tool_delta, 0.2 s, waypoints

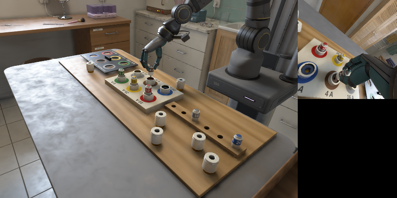R 23 305 741, 0 100 -1, -96 0 -28, 14, tips 14 26 104, 20 54 105, 5 53 105. Base. Camera 408, 2 52 86, 100 -4 0

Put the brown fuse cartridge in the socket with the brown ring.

R498499502500499500486t501513496i499492498m501492497 B500500500
